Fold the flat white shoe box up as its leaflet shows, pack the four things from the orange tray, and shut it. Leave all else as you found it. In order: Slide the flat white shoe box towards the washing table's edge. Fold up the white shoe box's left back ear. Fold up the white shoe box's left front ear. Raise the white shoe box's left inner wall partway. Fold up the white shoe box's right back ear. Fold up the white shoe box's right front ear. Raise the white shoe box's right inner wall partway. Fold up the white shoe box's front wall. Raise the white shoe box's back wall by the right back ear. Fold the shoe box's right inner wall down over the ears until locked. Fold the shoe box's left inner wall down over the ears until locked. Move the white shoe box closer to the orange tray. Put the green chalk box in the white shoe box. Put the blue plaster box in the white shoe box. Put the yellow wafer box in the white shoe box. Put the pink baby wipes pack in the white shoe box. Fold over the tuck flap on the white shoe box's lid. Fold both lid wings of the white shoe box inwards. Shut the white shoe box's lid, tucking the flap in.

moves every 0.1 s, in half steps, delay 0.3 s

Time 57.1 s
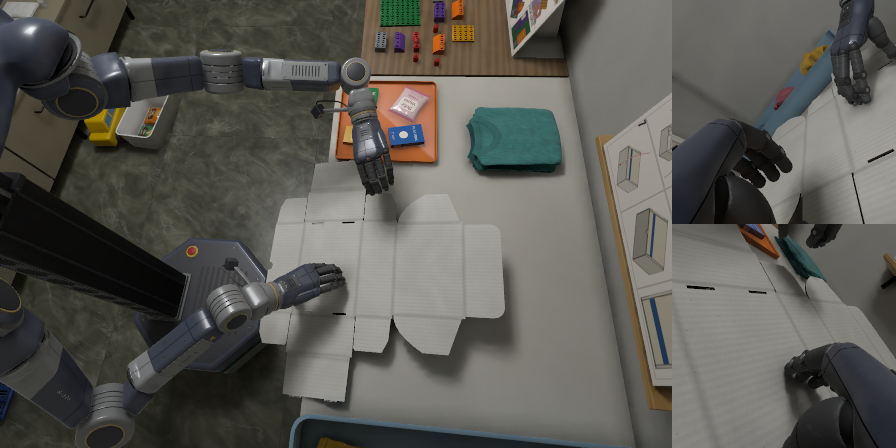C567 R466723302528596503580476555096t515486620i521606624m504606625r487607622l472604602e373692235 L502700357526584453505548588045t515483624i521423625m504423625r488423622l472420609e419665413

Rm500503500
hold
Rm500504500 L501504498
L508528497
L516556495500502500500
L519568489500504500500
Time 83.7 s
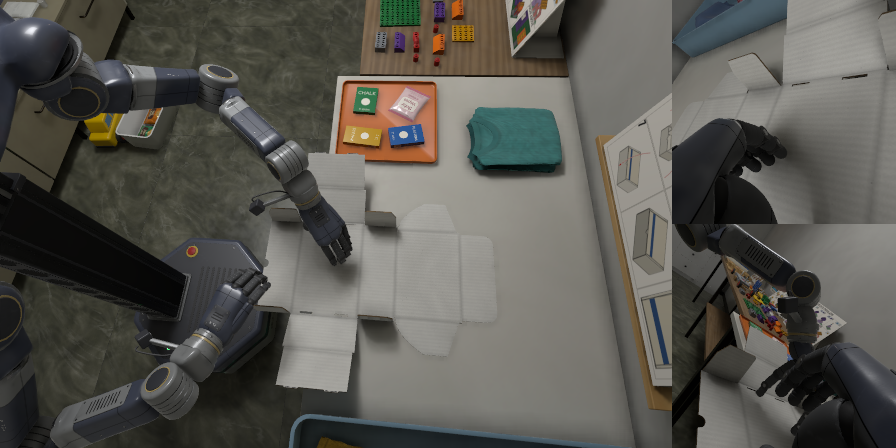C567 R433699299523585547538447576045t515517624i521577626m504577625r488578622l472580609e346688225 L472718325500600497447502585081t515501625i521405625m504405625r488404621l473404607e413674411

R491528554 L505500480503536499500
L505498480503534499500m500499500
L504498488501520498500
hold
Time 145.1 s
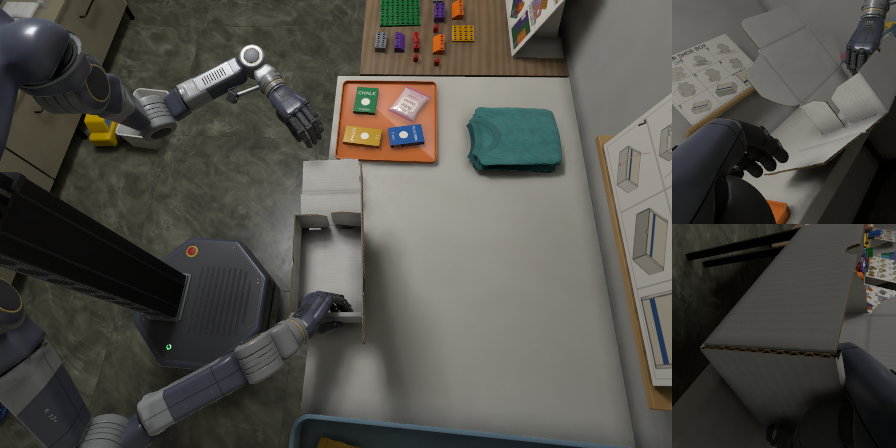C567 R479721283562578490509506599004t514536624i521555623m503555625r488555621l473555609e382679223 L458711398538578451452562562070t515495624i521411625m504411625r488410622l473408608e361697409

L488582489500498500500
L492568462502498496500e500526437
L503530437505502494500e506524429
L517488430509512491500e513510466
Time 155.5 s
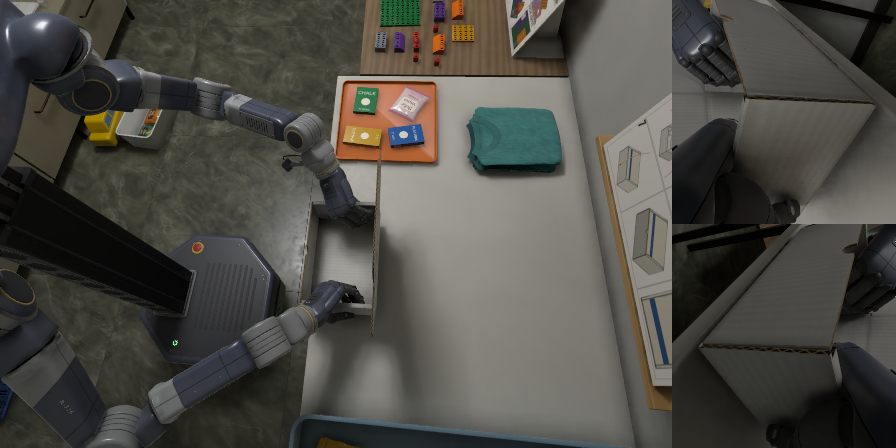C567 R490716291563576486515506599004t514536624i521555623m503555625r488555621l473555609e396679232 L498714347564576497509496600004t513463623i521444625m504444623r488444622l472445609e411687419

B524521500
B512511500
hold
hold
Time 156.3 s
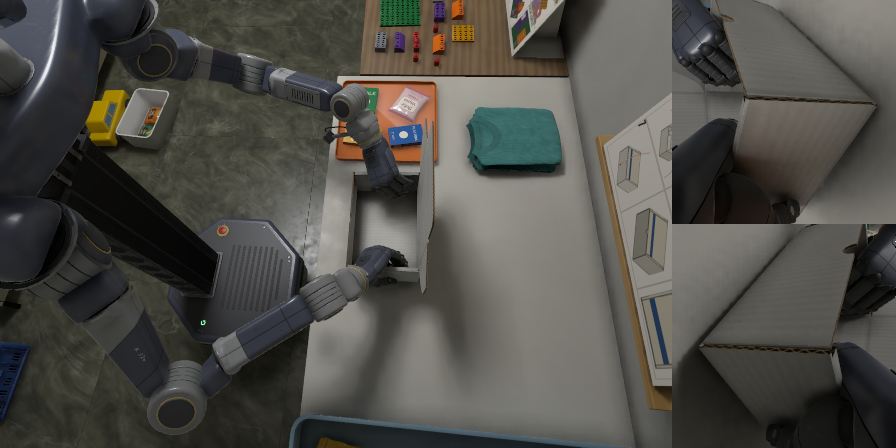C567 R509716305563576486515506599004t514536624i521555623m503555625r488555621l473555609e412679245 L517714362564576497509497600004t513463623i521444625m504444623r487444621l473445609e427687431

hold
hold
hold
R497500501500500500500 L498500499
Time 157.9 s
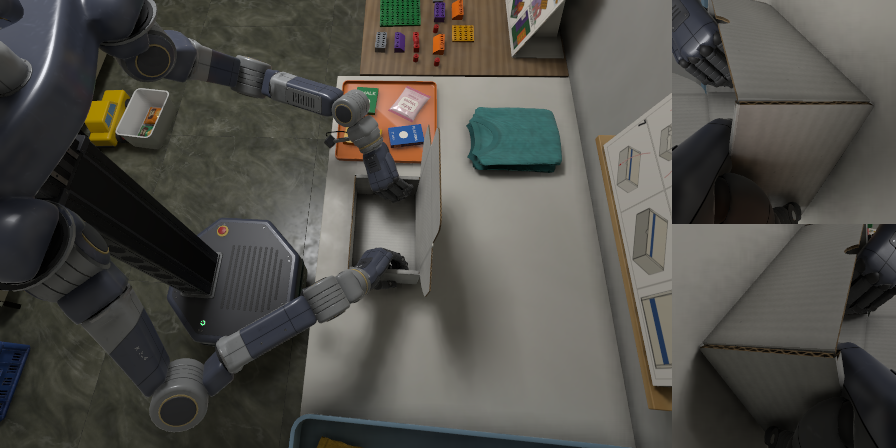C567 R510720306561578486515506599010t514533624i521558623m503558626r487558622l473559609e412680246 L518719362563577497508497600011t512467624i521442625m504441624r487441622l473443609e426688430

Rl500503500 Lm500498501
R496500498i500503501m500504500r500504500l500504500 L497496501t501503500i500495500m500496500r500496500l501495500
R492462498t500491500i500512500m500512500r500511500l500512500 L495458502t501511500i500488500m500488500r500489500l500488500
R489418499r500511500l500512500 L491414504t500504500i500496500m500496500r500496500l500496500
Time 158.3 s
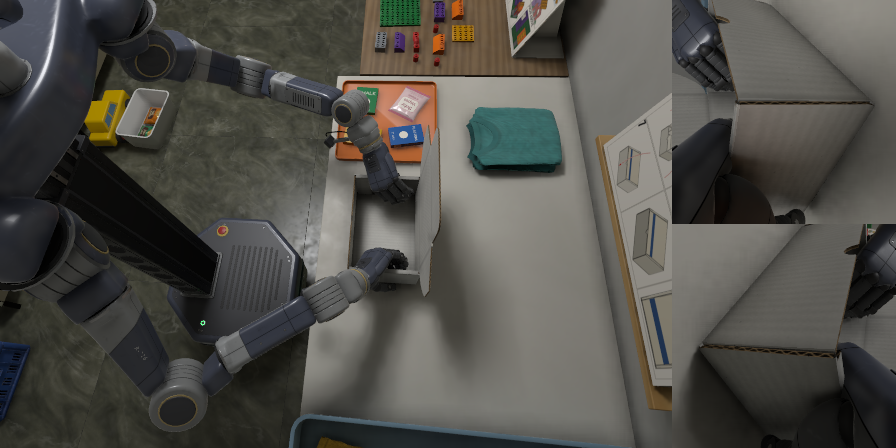C567 R510720306562577486515506599029t515524624i521567625m504567626r487567622l473569609e412680246 L518719362563577497508497600025t514474624i521434625m504434625r487433622l472431609e426688430

R486394497r500509500 L485394508t500509500i499491500m500491500r500491500l500492500
R483398494500502500500e515460474 L483402512500496500500t500514500i499487500m500486500r500486500l500487499e521468524
R485420486504512509500r500501500e515464479 L488436514495484506500t500520500i500481500m500482500r500484501l500482497
R487442478510520516500e514472485 L495470515490474511500i500486500m500485500r500486500l500487497
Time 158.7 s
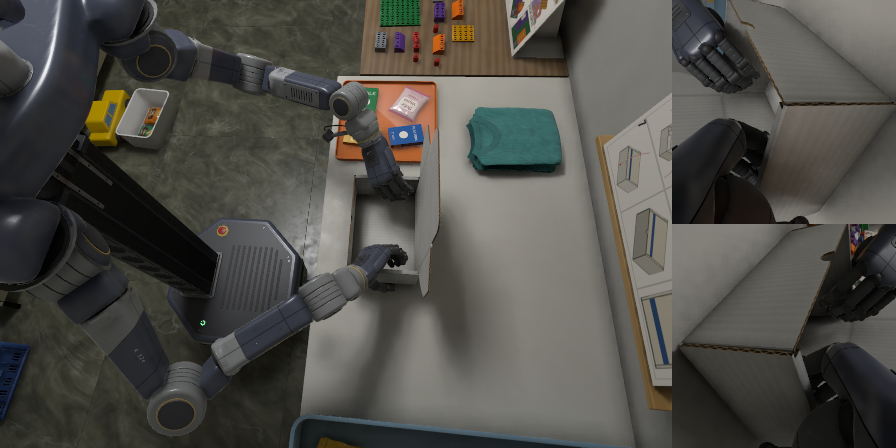C567 R509709306563577486515506599047t515516624i521578625m504578626r487578622l473581609e413676243 L517707362564577497509497600040t515481624i522426625m504426625r487425622l472423609e429685433

R485454472512526520500 L495488515489468512500
R483456467512528521500 L494492517489466512500
R481456466512526521500 L492492521489466512500
R482458469512526521500 L492494521489468512500
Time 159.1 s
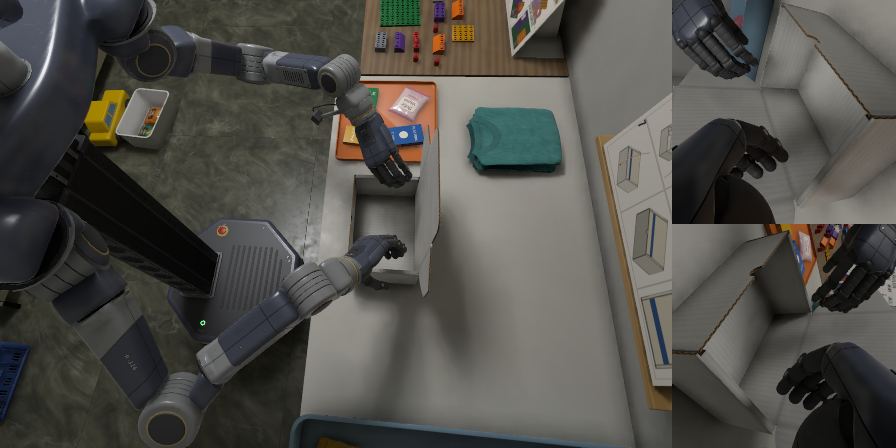C567 R505693302555582484525503597050t515514624i521579625m504579626r487580622l473582609e416670238 L514695366560580502495502600077t515499624i521407625m504407625r487408622l472405607e429683435

R488458470512528521500 L494496521489468512500
R493458474512528521500t500505500i500496500m500495499r500496500l500496500 L493494523489466512500
R499458479512526520500t500512500i500488500m500488499r500488500l500488500 L493494523489466512500
R503460486514526516500t500505500i500495500m500495500r500494500l500494500 L493494523489468512500
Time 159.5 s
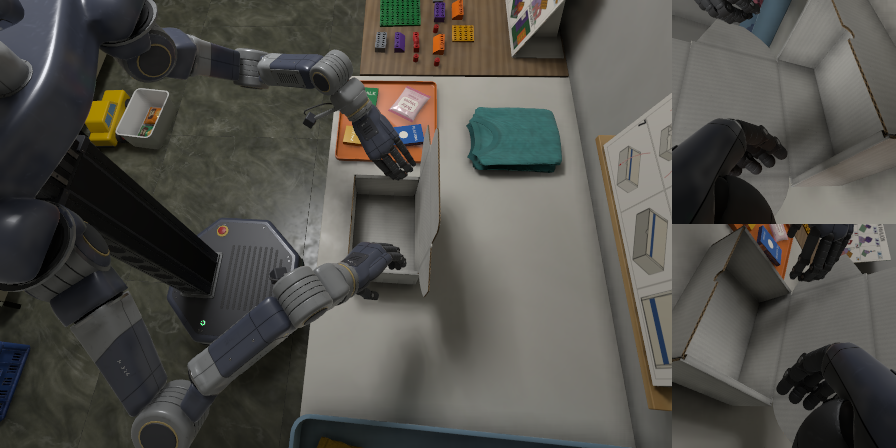C567 R501683293534592482547499588050t515514624i521579625m504579626r487580622l473582609e417665236 L513694371549587509466509594080t515501624i521406625m504406625r487406622l472404607e427686433

R505464489520528510500t501509499i500496500m500498500r500495500l500495500 L493494523489468512500
R507466490521528502500t500501500i500498500m500498500r500497500l500497500e497496496 L491494522489468512500
R510466494522528500500t500503500i500496500m500495500l500496500 L493494523489468512500
R513464497522528500500t500502500i500498500m500499500 L495496524489468512500
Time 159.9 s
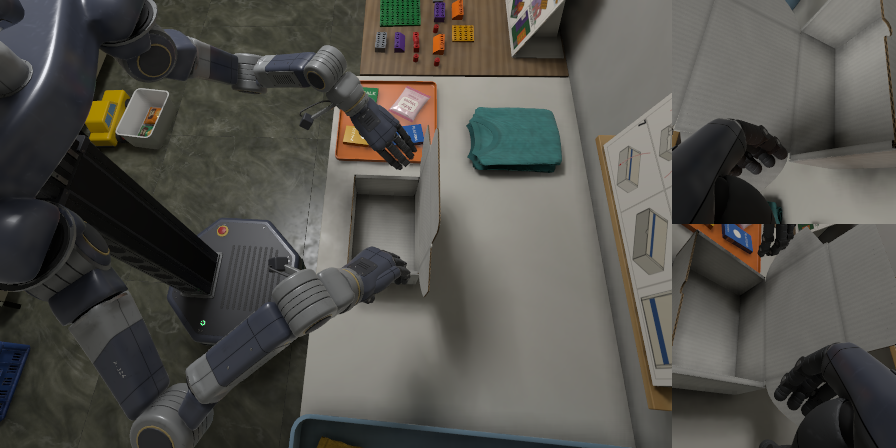C567 R501675290521597487562497579035t515522624i521571625m504571625r487571622l473574609e420661235 L511693376539591512446512583080t515501624i521406625m504406625r487406622l472404607e425688432

R517466502522528500500t501517496i500492498m501496499 L495496524489466512500
R521466504523528498500t500503500i500498500m500499500 L494496526489466512500
R521466504523528498500t501511497i500494499m500495499 L494496526489468512500e506496501
R521466504522528500500t499492502i500503501m500500501 L494496526489468512500e507494504
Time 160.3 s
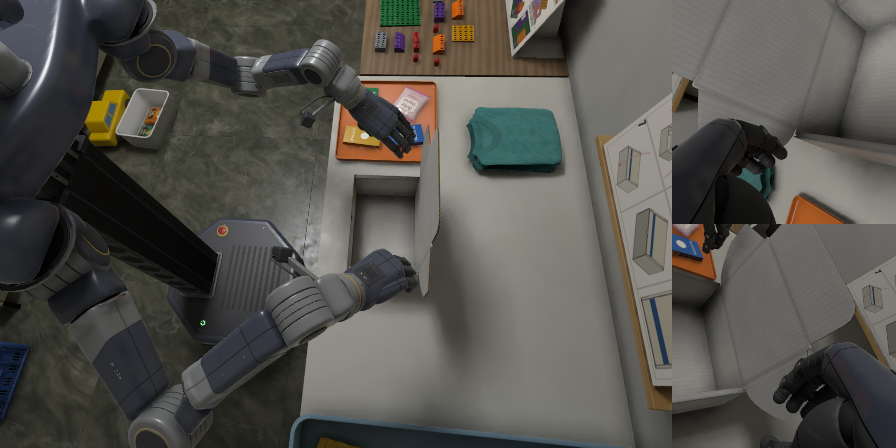C567 R504667290518598501579484560025t515528624i521567625m504569625r487568622l473570609e420660235 L509693381525596512423512563080t515501624i521406625m504406625r487406622l472404607e425689430

R520466505522528500500 L494496526489468512500
R520466505521528499500 L494496526489468512500
R518466505522528500500m500501500 L495496529489468512500
R518464505522530500500 L494498530489468512500
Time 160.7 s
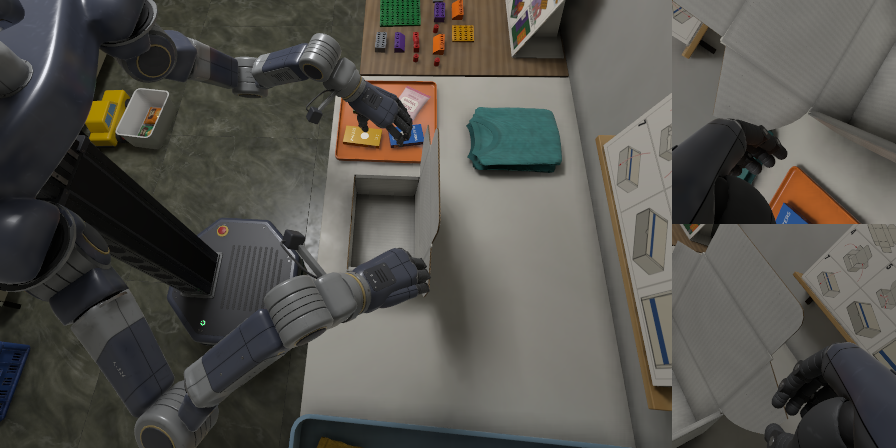C567 R509661291520597513588476541018t515532623i521565625m504566625r487568622l473570609e423660237 L508692386514599509411509544080t515501624i521406625m504406625r487406622l472404607e426688430

R520466505523530498500e514492507 L493498541492472512500
R520466505523528498500 L489498557494480508500
R518466505522528500500 L485500580496490504500
R515468505521526499500 L483502597499500502500
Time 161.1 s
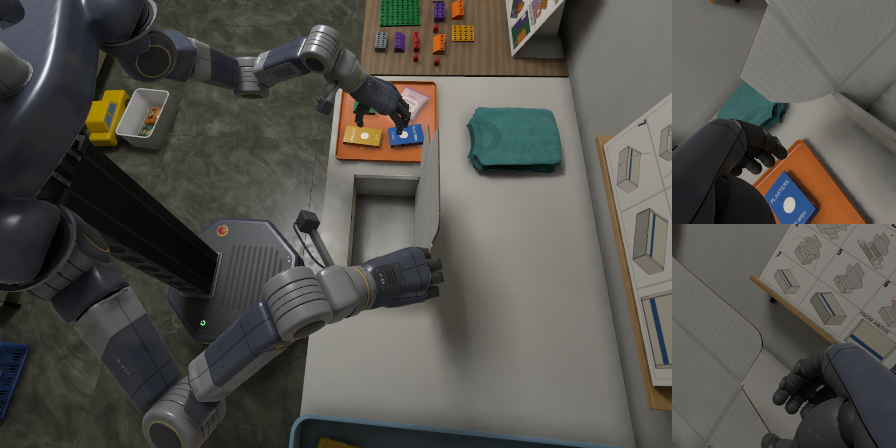C567 R513653292524594525595472516026t515526624i521567625m504567625r487568622l473570609e426659238 L507692392503600503402503521080t515501624i521406625m504406625r487406622l472404607e427688430

R509480504512516499500 L485504606
L486508607500502500500e466496528
R500498500 L488514604500502500500
R498500499500500500500 L489526597500504500500
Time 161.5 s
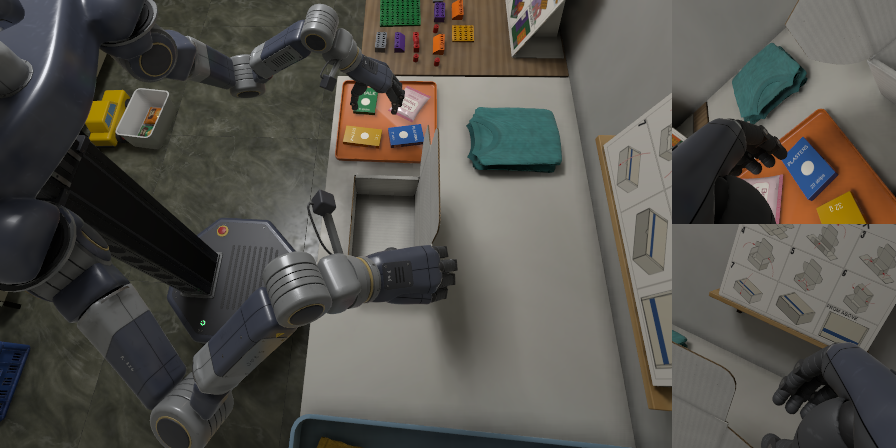C567 R518646294530589534595470492026t515526624i521567625m504567625r487568622l473570609e429658240 L504692411500600500401500515080t515501624i521406625m504406625r487406622l472404607e419689434

L492556570
L495576540
L496554516
L496518503
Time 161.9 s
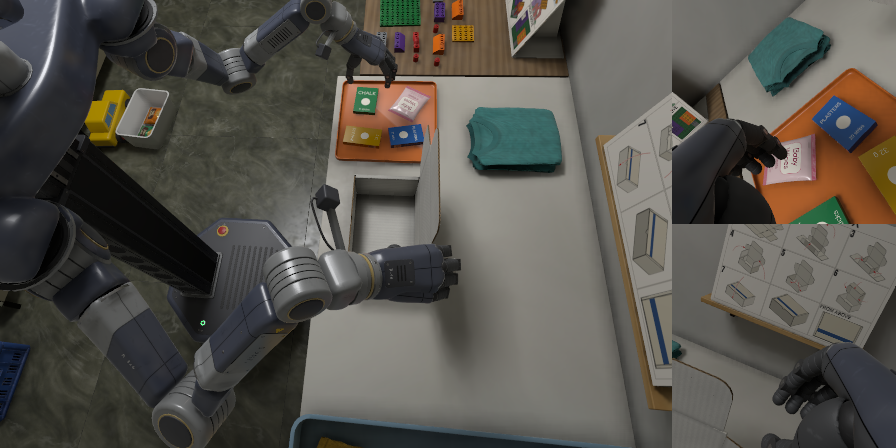C567 R518646294530589534595471491026t515526624i521567625m504567625r487568622l473570609e429658241 L502697433500600500401500517080t515501624i521406625m504406625r487406622l472404607e412690436

hold
hold
hold
hold
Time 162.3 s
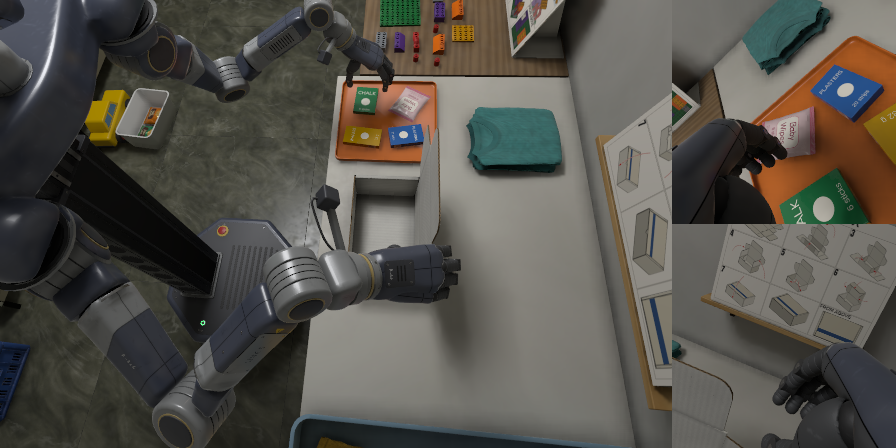C567 R518646294530589534595471491026t515526624i521567625m504567625r487568622l473570609e429658241 L501707436500600500402500517080t515501624i521406625m504406625r487406622l472404607e409693434

L497498501
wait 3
L493538496
L490574493
L493574492
L496550496
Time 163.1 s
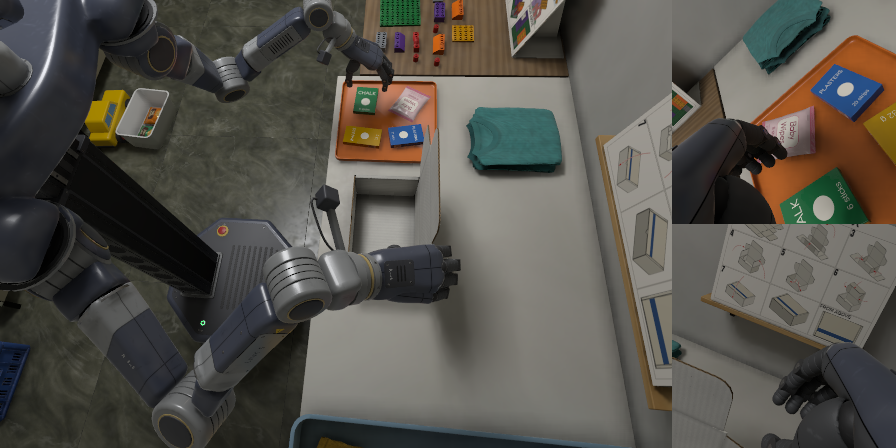C567 R518646294530589534595471491026t515526624i521567625m504567625r487568622l473570609e429658241 L501707436500600500401500517080t515501624i521406625m504406625r487406622l472404607e408694432

L497526501
Le496498504
L497500501
Lt500495500i500505500m500505500r500503500l500510503
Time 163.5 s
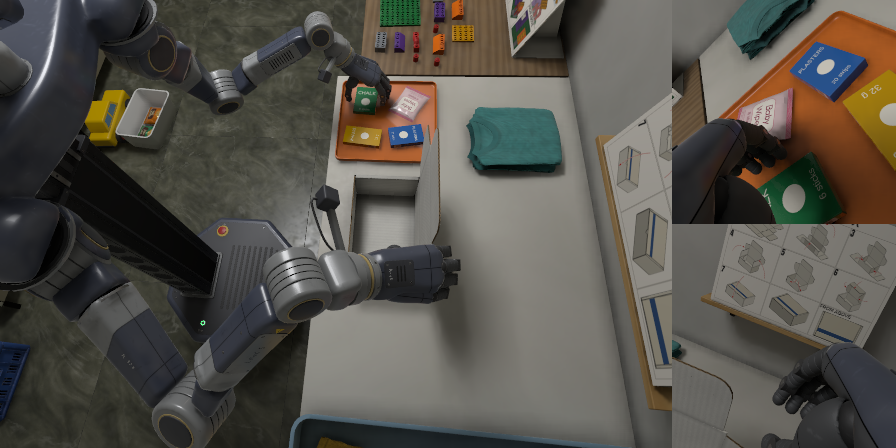C567 R518646294530589534595471491026t515526624i521567625m504567625r487568622l473570609e429658241 L500721435500600500401500517080t515501624i521406625m504406625r487406622l472404607e404697427

Lt500487500i500513500m500512500r500511500l500512503
Lt500487500m500512500r500511500l500510502
Lt500488500i500512500m500512500r500511500l500505500
Lt501500500i500501500m500502500l500503500
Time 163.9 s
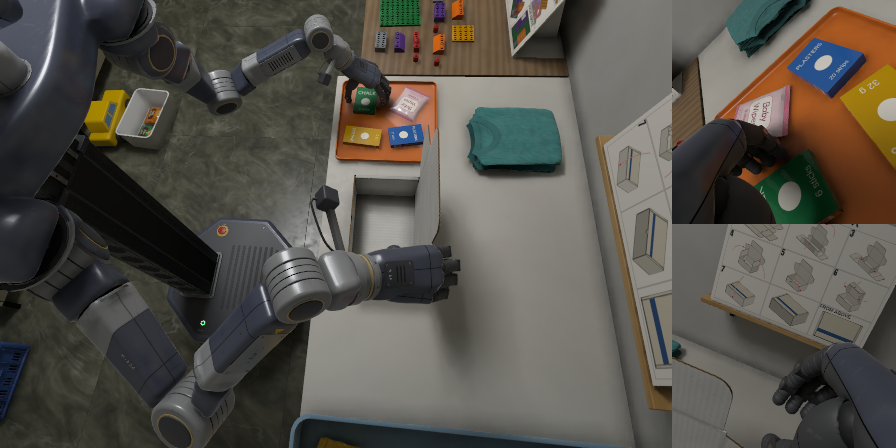C567 R518646293530589534595471491026t515526624i521567625m504567625r487568622l473570609e429658241 L500722435500600500401500517076t515499624i521409625m504407625r487407622l472410608e404697427

Lt501492500i500505500m500499500r500501500
Lt501482499i500508500m500499500r500501499
Lt500476497i500511499m500503499r500502499
L498494499t500479498i500512499
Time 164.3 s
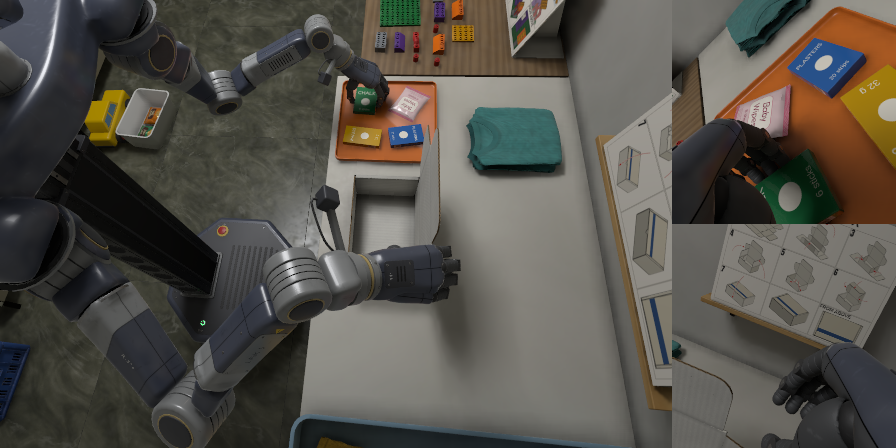C567 R518646293530589534595471491026t515526624i521567625m504567625r487568622l473570609e429658241 L500722435500600500401500517060t515492624i521417625m504417625r487418622l472418609e404697427

L500454500t500478497i500515499m500507500l500502500
L500410496m500506500
L501394476r501503500
L503404454500502500500
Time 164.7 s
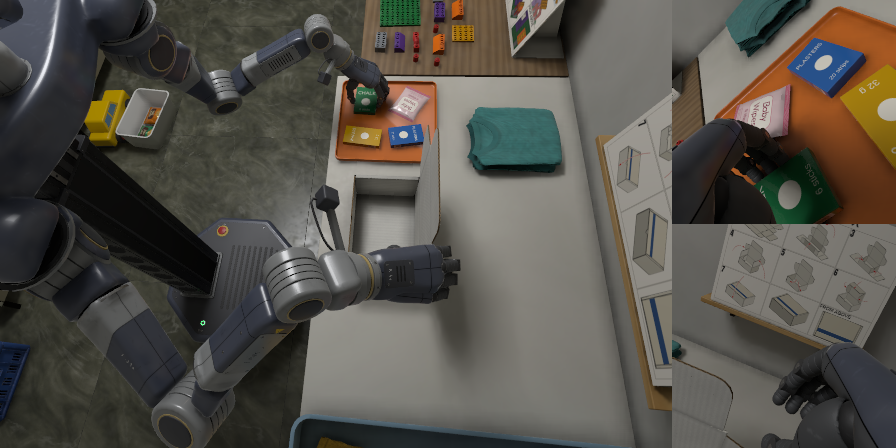C567 R518646294530589534595471491026t515526624i521567625m504567625r487568622l473570609e429658241 L500720435500600500401500517057t516489625i521417626m504416625r487417621l472419610e405696429

L506430425
L510456404500504500500e538486504
L511472394500506500500e539488497
L510478391500506500500e543488490
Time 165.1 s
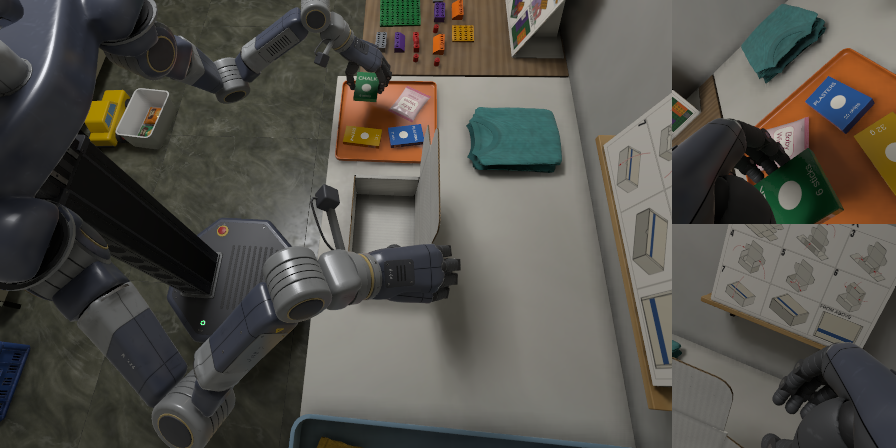C567 R518646294530589534595471491026t515526624i521567625m504567625r487568622l473570609e429658241 L501698425500600500402500518057t515489625i521417626m504417625r488417622l472420609e413692434

L508480390500506500500
L506484391
L504488390498504499500
L504490390498504499500
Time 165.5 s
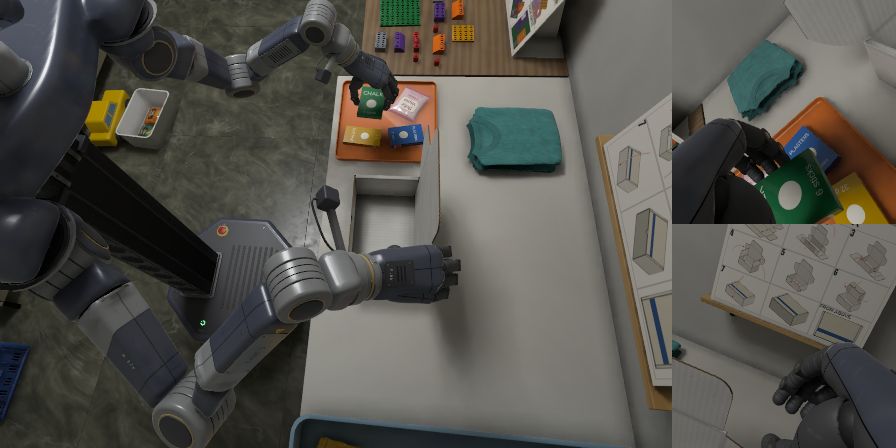C567 R518646294530589534595471491026t515526624i521567625m504567625r487568622l473570609e429658241 L503693405500600501402500522057t515489625i521417626m504417625r488417622l472420609e422689432

L499494390500504500500
L497498391500504500500e548482466
L497500391500504500500e547482463
L497502391500504500500e546482454
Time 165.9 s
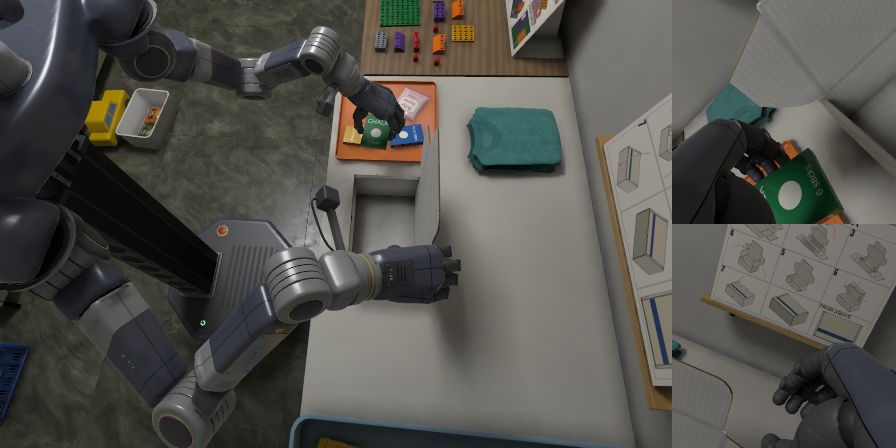C567 R518646293530589534595471491026t515526624i521567625m504567625r487568622l473570609e429658241 L505691380500600500403500525057t515489625i521417626m504417625r488417622l472420609e432687425

L495502390498504499500e542482447
L495500390498504499500e541478445
L495502390501504498500
L496500397499504497500
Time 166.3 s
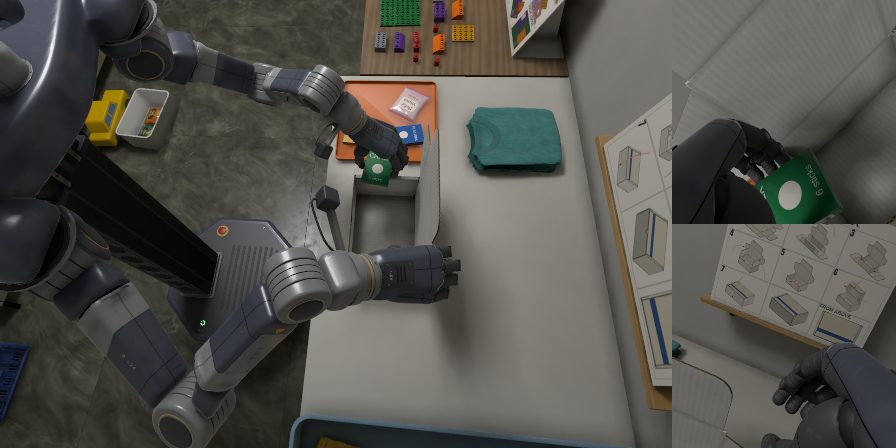C567 R518646293530589534595471491026t515526624i521567625m504567625r487568622l473570609e429658241 L504692356499600501404499527057t515489625i521417626m504417625r488417622l472420609e443682415

L497500438498502499500
L498498481
R496498503
L497498505
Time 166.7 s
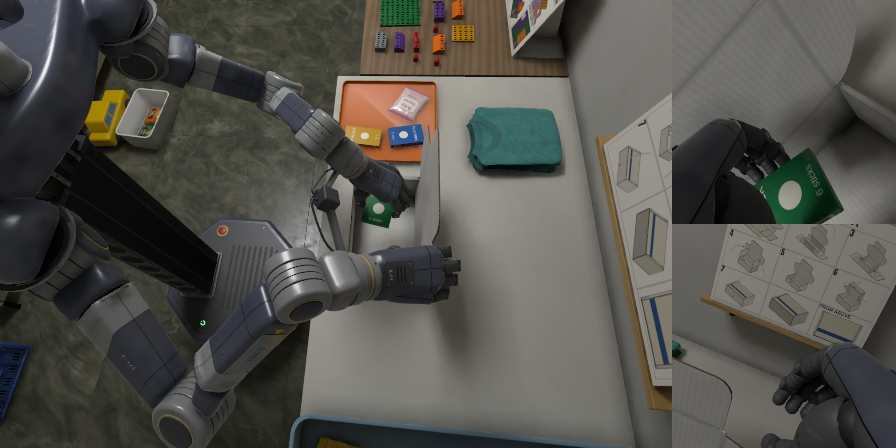C567 R518646293530589534595471491026t515526624i521567625m504567625r487568622l473570609e429658241 L504692333500600501405500530057t515489625i521417626m504417625r488417622l472420609e449678403

hold
hold
hold
L498500504
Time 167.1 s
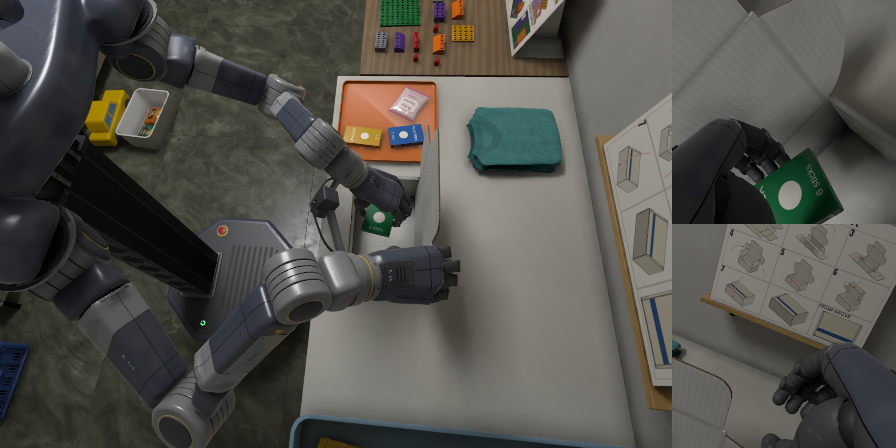C567 R518646293530589534595471491026t515526624i521567625m504567625r487568622l473570609e429658240 L504692332500600500405500530057t515489625i521417626m504417625r488417622l472420609e449678403

hold
hold
hold
L501544503
L503592504
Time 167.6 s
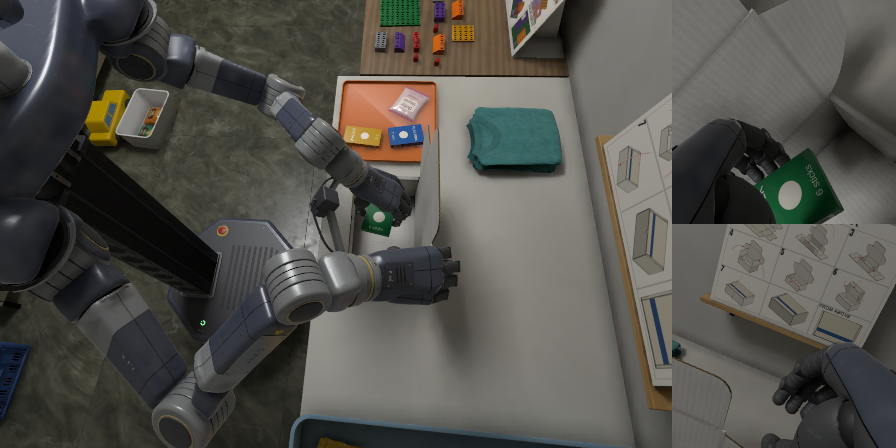C567 R518646293530589534595471491026t515526624i521567625m504567625r487568622l473570609e429658240 L504692333500600500405500530057t515489625i521417626m504417625r488417622l472420609e449678403

L503610504e460540513
L503604504e465532512
L501582503
L499558502t500483498i499511499m500504499r500502500
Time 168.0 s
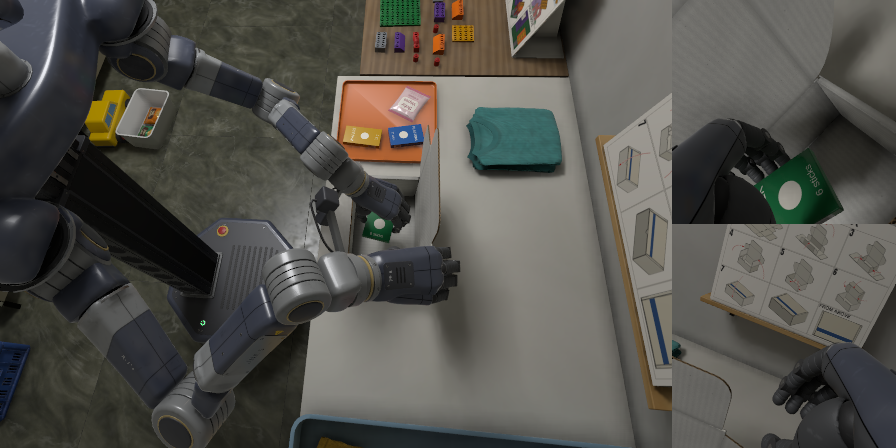C567 R518646293530589534595471491026t515526624i521567625m504567625r487568622l473570609e429658240 L505708333500600500405499530057t515489625i521417626m504417625r488417622l472420609e443685405

L498528504t500494500i500504500m500501500r500501500
Lt500501500i500499500m500499500r500499500l500499500
L499502502t500502500i500498500m500498500r500498500l500497500
Lt500503500i500496500m500496500r500496500l500496500
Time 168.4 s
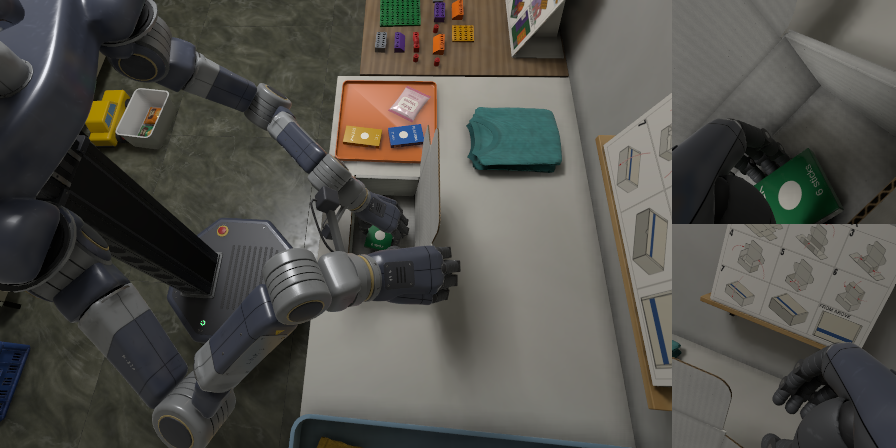C567 R518646293530589534595471491026t515526624i521567625m504567625r487568622l473570609e429658240 L505722333500600500405500530058t515490625i521417626m504417625r488417622l472420609e438689406

Lt500503500i500495500m500495500r500495500
Lt500505500i500492500m500494500r500495500l500493500
Lt500504500i500492500m500495500
Lt500502500i500493499m500496500
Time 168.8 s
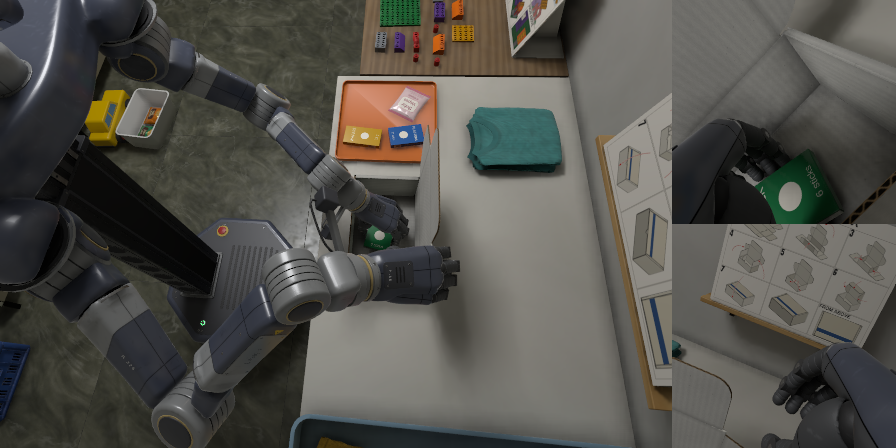C567 R518646293530589534595471491026t515526624i521567625m504567625r487568622l473570609e429658240 L505722333500600500405500530064t515493625i521415626m504413625r488413622l472417610e438689406

Li500495499l500497499
L497492501i500501500
L497454501i500503501
L496412500i500504500m500501500
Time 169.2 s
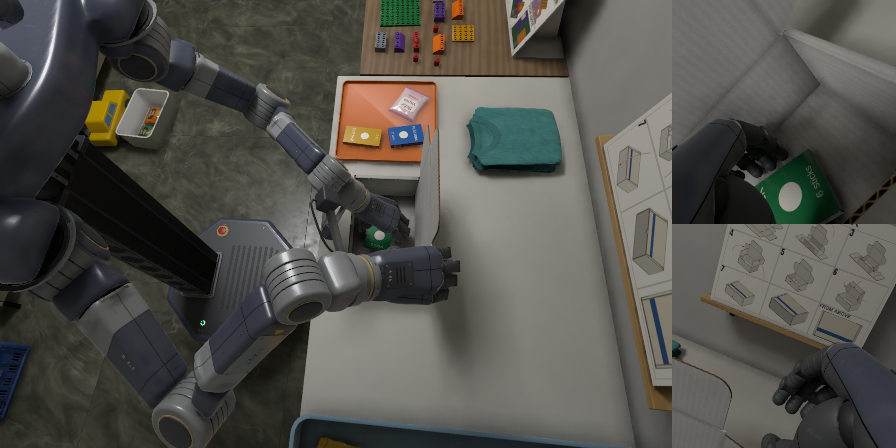C567 R518646293530589534595471491026t515526624i521567625m504567625r487568622l473570609e429658240 L505722333500600500405500530073t515497625i521407625m504410625r488410622l473411609e438689406

L496392500e543460495
L494392504t500503500i500498500m500499500r500497500l500497499e545456496
L496404525500506500500i500497500e533466510
L496424552500514500500
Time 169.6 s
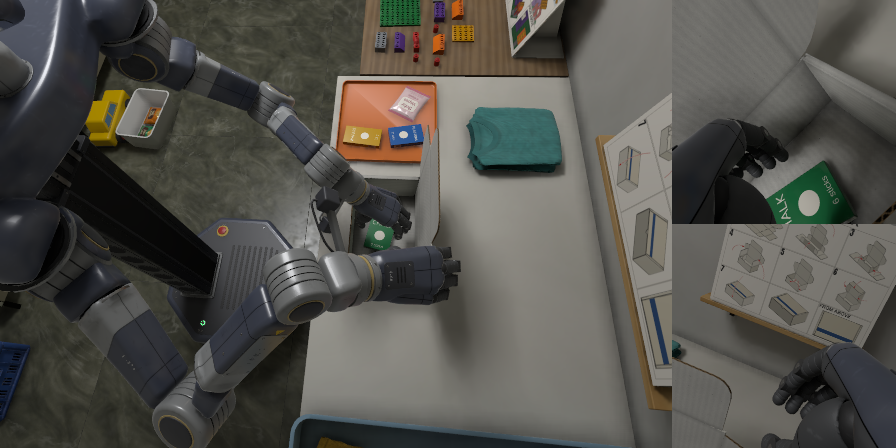C567 R518646293530589534595471491026t515526624i521567625m504567625r487568622l473570609e429658240 L505706333500600500405500530072t515496625i521410625m504409625r488410622l472408608e443684405

L499456582500520500500r500499500
L500484603500524500500
L501498610501526503500
L501502610501526503500
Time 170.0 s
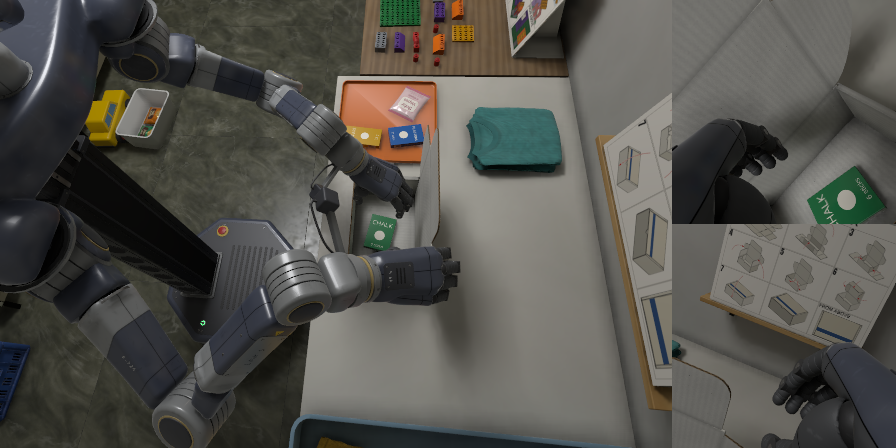C567 R518646293530589534595471491026t515526624i521567625m504567625r487568622l473570609e429658240 L504690343501600500408501538077t515499625i521407625m504407625r488407622l472405607e446680411

L502502608500526500500e460506558
L502502606500526500500e463502555
L507502606500528500500e472496546
L513502603500530500500e483488538
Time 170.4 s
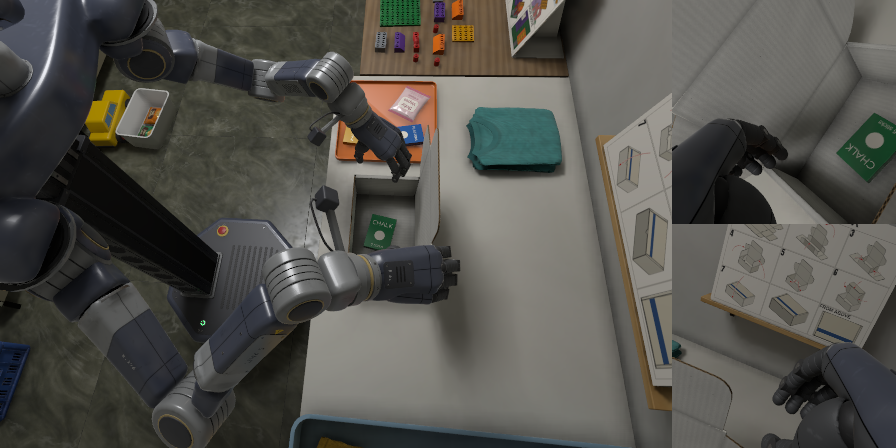C567 R518646293530589534595471491026t515526624i521567625m504567625r487568622l473570609e429658240 L505690370500600500418500558077t515499625i521407625m504407625r488407622l472405607e437684425

L520504584500532500500
L522504563502536501500
L524504546502538501500
L527504536500538500500
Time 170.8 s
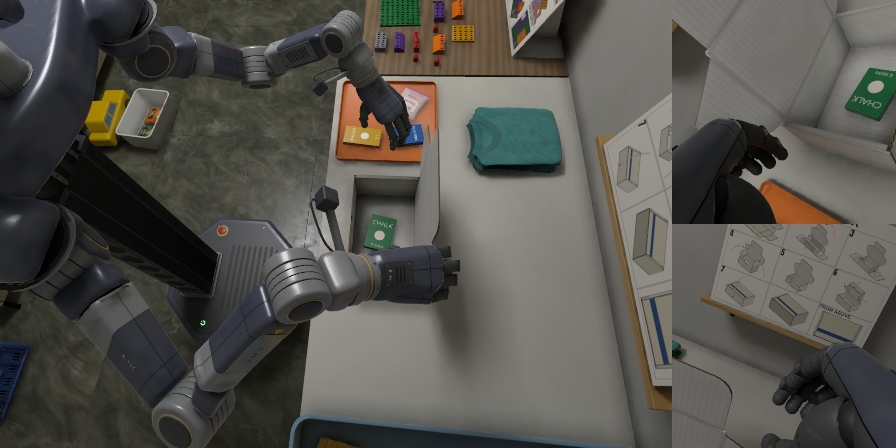C567 R518646293530589534595471491026t515526624i521567625m504567625r487568622l473570609e429658240 L508691388500600500432500573077t515499625i521407625m504407625r488407622l472405607e432682434

L530504529500536500500
L532504525501536498500
L531508522501538498500
L530510520500538500500
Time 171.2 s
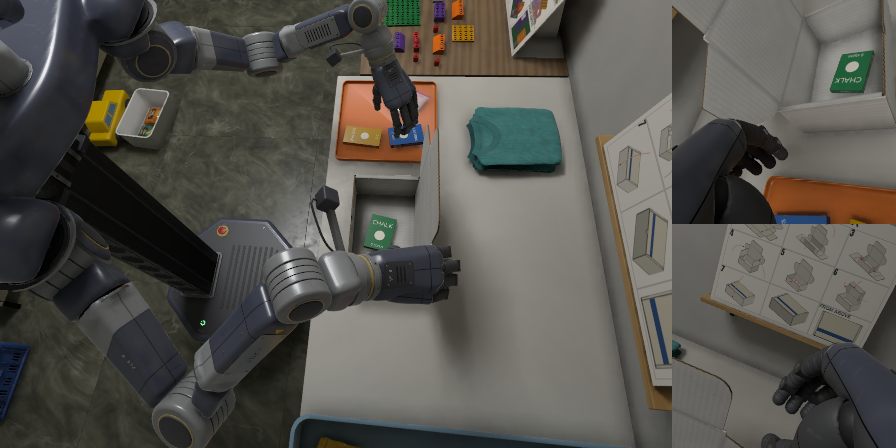C567 R518646293530589534595471491026t515526624i521567625m504567625r487568622l473570609e429658240 L515693398500600500458500591077t515499625i521407625m504407625r488407622l472405607e438674436

L527512518500536500500
L523522516501534498500
L520550514501522498500
L516572513500508500500
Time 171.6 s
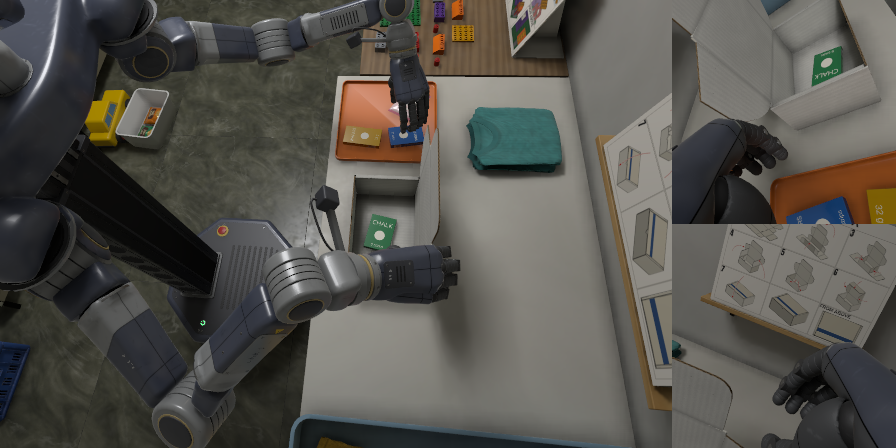C567 R518646293530589534595471491026t515526624i521567625m504567625r487568622l473570609e429658240 L521695401500600500482500598077t515499625i521407625m504407625r488407622l472405607e447665434

L507554508500502500500
L501518503
L498500499
hold
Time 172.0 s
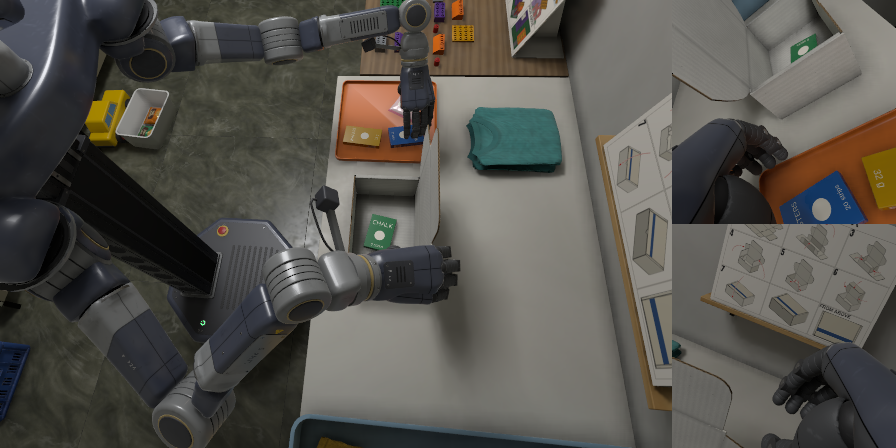C567 R518646293530589534595471491026t515526624i521567625m504567625r487568622l473570609e429658240 L525707404499600500492500600077t515499625i521407625m504407625r488407622l472405607e451663430

L498504499i500501500
L498538499i499500500
L498570499i499500500
L497568501i500499500
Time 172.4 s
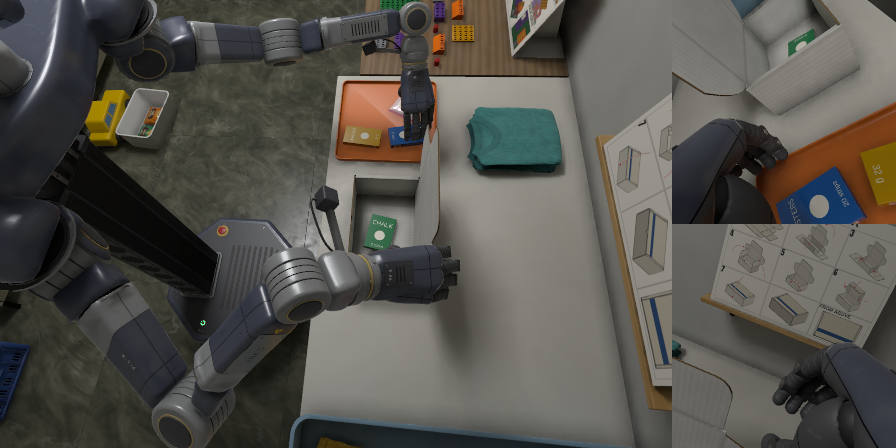C567 R518646293530589534595471491026t515526624i521567625m504567625r487568622l473570609e429658240 L525707404500600500492500600077t515499625i521408625m504407625r488407622l472405607e451663430

L497548501501500498500i501500500
L497522501
L496504498
hold
